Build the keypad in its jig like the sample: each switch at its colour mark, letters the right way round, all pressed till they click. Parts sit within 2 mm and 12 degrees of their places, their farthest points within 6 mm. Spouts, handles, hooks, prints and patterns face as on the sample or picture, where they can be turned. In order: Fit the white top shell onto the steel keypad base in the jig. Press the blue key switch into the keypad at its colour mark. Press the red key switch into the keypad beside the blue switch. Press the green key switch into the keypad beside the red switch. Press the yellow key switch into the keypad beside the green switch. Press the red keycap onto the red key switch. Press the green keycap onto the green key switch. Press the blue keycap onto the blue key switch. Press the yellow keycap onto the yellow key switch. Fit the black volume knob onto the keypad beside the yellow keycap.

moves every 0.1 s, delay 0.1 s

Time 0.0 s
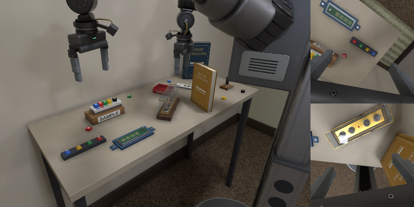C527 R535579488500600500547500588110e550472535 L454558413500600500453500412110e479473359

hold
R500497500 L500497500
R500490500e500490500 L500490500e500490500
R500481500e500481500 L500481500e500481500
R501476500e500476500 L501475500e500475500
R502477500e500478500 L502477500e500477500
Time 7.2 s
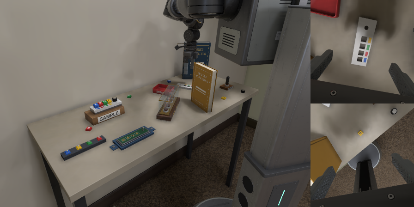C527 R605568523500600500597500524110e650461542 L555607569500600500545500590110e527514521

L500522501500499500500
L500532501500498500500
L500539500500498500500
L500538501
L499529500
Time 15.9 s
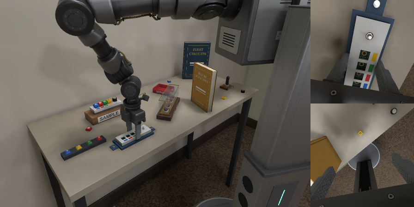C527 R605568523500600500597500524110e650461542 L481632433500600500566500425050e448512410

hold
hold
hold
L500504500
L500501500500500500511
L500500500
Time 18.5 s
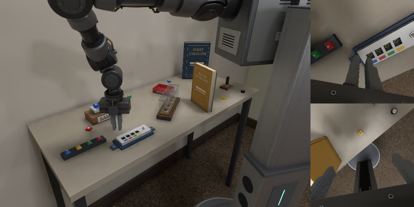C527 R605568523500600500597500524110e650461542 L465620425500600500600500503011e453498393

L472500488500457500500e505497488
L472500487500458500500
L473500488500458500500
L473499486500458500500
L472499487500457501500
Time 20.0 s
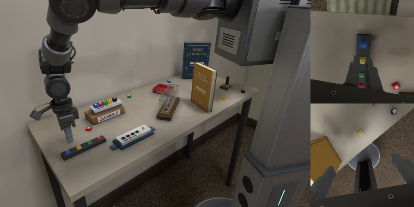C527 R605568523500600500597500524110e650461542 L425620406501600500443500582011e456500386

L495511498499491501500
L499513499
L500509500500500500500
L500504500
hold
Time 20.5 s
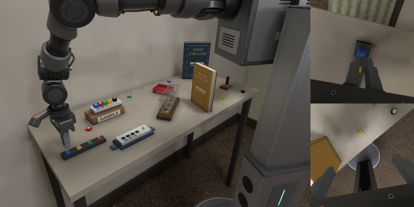C527 R605568523500600500597500524110e650461542 L422625405500600500434500575011e454503389

hold
hold
L501505500e496499508
L501511499500499500500e494502514
L502515499e493504518
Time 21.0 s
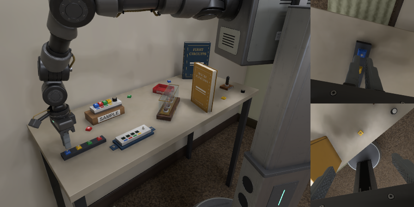C527 R605568523500600500597500524110e650461542 L423626405500600500434500575011e454503390

L500513500e494506515
L500509499e495504512
L500505499
hold
L501502500
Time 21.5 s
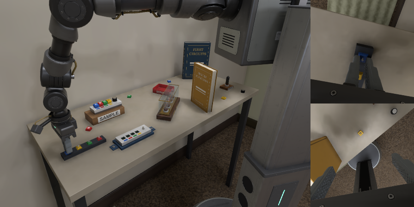C527 R605568523500600500597500524110e650461542 L423631405500600500433500574011e452505397

hold
hold
L500500500
L500499500500500500489
hold
hold
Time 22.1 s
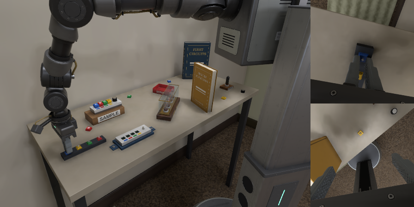C527 R605568523500600500597500524110e650461542 L423631405500600500433500574011e452505397

L501499500
hold
hold
hold
hold
Re500500500 L500494500e500495499
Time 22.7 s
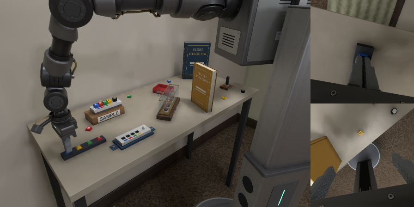C527 R605568523500600500597500524110e650461542 L423630405500600500433500574003e452504396

L501486500e503488494
L502472500e507480483
L506463502
L519468507
L535480514
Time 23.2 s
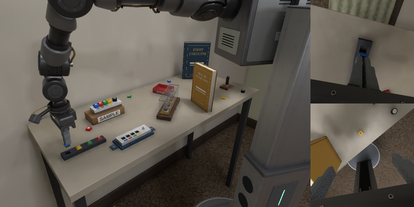C527 R605568523500600500597500524110e650461542 L424619406499600500433499574003e454498391

L551493520
L560498524
L565500525
L565500526e498505503
L562500524e496509506
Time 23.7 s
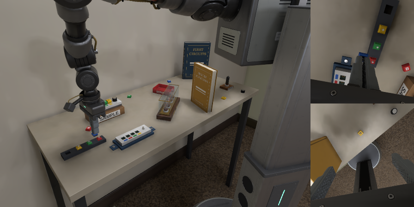C527 R605568523500600500597500524110e650461542 L450616416499600500433500574003e457492386

L557502523
L543511516
L527520510
L511522505
L503519502
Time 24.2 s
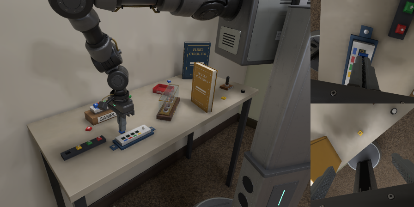C527 R605568523500600500597500524110e650461542 L471620425499600500433500574003e453498393

L500511499
hold
L501500499500501500500
hold
hold
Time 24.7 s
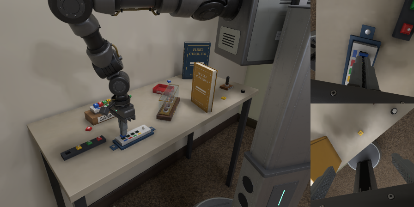C527 R605568523500600500597500524110e650461542 L472625425500600500434500575003e451502397

L500502501
L500505501
L500506501
L500506501
L500504500
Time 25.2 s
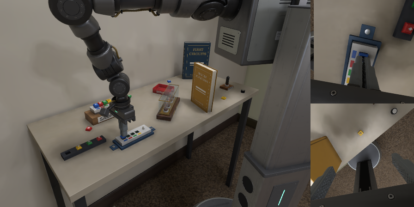C527 R605568523500600500597500524110e650461542 L472627425500600500434500575003e451503399

hold
hold
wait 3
L501499499
hold
hold
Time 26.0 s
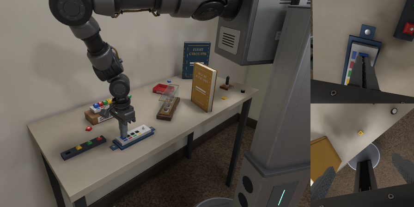C527 R605568523500600500597500524110e650461542 L472627425500600500434500575003e451504399

hold
L500502500
L500505500
L500506500
L500507499
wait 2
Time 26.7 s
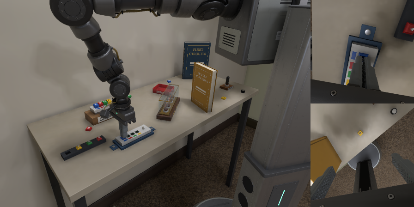C527 R606568523500600500597500524110e650461542 L472628425499600500434499575003e451504400

hold
L500504499
L500501499500500499511
L500500499
L500500499500500500500
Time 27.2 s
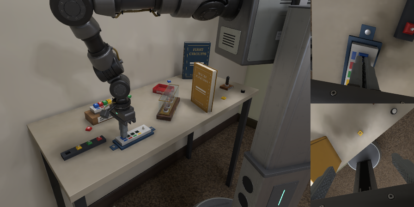C527 R605568523500600500597500524110e650461542 L472628425500600500434499575003e451504400

hold
hold
L501500500
hold
hold
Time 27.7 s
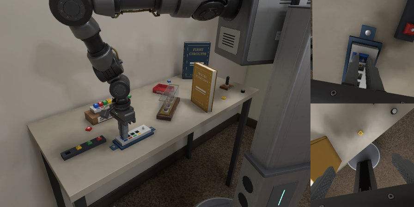C527 R605568523500600500597500524110e650461542 L472628425500600500434499575014e451504400

L500495500500500500497
L499489500
L495481500
L489477501
L475482502e507488482
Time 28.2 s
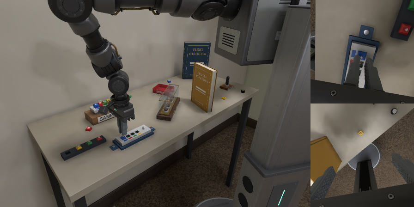C527 R605568523500600500597500524110e650461542 L471623425500600500434500575011e452501397

L460492503e505494487
L451499504
L451501504
L462505503
L477508502
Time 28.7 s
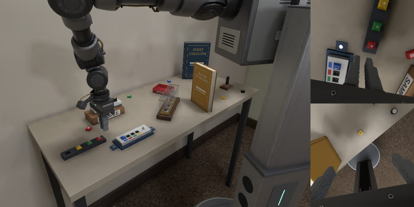C527 R605568523500600500597500524110e650461542 L451620426500600500434500575011e454498392

L490511501
L498511500
L500508500
hold
hold
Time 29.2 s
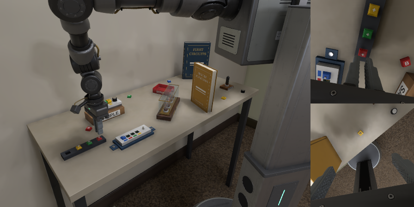C527 R605568523500600500597500524110e650461542 L447625427500600500434500575011e452501396

hold
L501505500
L501511500
L501514500
L500512500
L500508500
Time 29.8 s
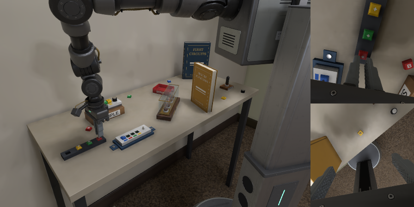C527 R605568523500600500597500524110e650461542 L447628427500600500434500575011e451502398

L500504500
hold
L501500500
L501500500500500500489
hold
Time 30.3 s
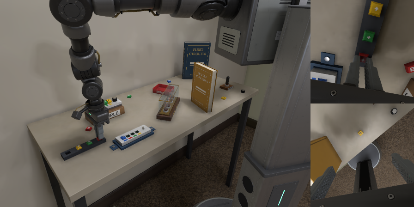C527 R605568523500600500597500524110e650461542 L447630426500600500434500575011e451504400

L500500500
hold
hold
hold
L500495500
L500489500
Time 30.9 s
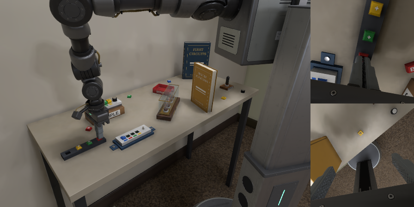C527 R605568523500600500597500524110e650461542 L447630427500600500434500575003e451504400

L501476500
L504467500
L513467500
L526476501
L541488503e504496490
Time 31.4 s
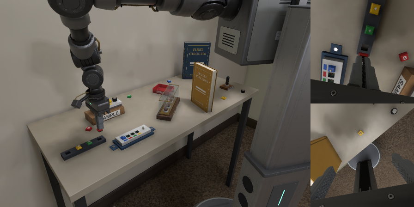C527 R605568523500600500597500524110e650461542 L450618427499600500434499575003e453497392

L552495504
L554500505
L549504503
L534513502
L519521501
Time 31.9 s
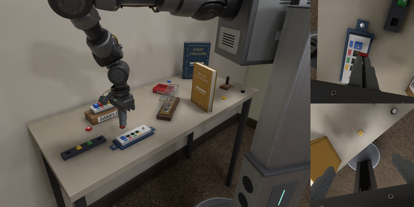C527 R605568523500600500597500524110e650461542 L473617429499600500434499575003e453498393

L508522500
L502517500
L500509500
L500503500
hold
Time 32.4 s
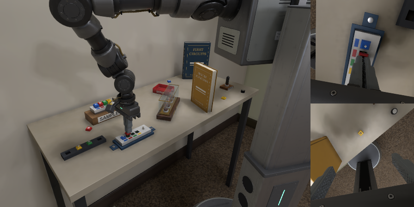C527 R605568523500600500597500524110e650461542 L476625429500600500434500575003e450504400

hold
L500500500
L500502500
L500504500500501500500
L500506500
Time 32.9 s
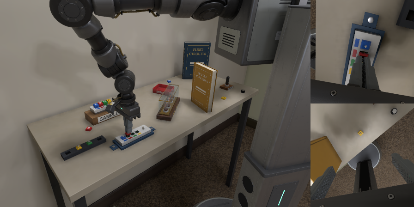C527 R605568523500600500597500524110e650461542 L476625429500600500434500575003e450504401

L500506500
L501505500
hold
hold
L500500499
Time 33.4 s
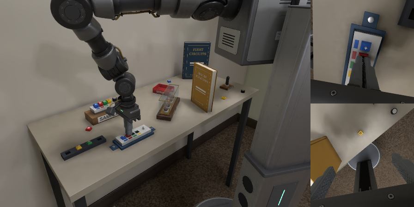C527 R605568523500600500597500524110e650461542 L476628429500600500434500575003e450506403

hold
hold
L500502500
L500504500
L500506500
L500507500
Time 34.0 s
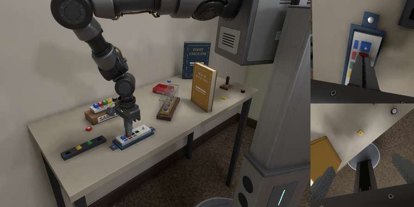C527 R605568523500600500597500524110e650461542 L476628429500600500434500575003e450506403

hold
hold
hold
L500504499
L500501499500500499511
L500500499
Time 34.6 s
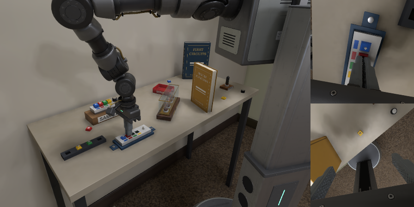C527 R605568523500600500597500524110e650461542 L476628429499600500434499575003e450506403

L500500500
hold
hold
hold
hold
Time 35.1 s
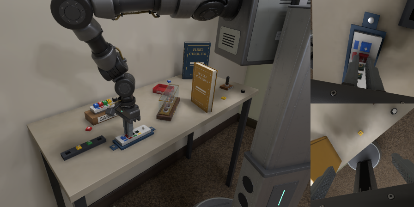C527 R605568523500600500597500524110e650461542 L476628429500600500434500575014e450506403

hold
L500494500500500500497
L500488500
L496481499
L489478497
L474483493e509484473
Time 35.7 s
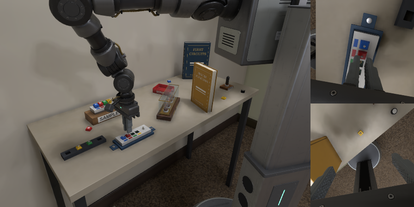C527 R605568523500600500597500524110e650461542 L476624429500600500434500575011e451503400

L459492490e509487476
L446499487
L440500485
L441500486500499500500
L447500488
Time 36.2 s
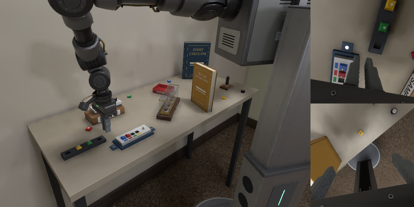C527 R605568523500600500597500524110e650461542 L453620423500600500434500575011e454497390

L463504492
L477508495
L490512497
L496512499
L501509500
